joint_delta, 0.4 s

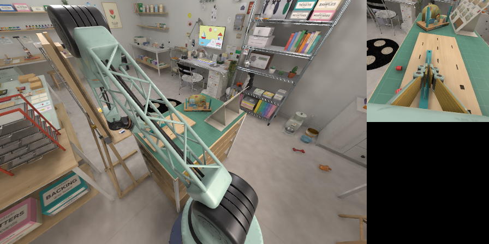R joints -5 52 114 107 -53 -17, 724 -194 58, 0 -76 -65, -100 1 0, 3. Torso joints 164. Camera 40 152 770, 53 -52 -67, -70 -72 0

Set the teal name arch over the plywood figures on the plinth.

R508467511506508461497
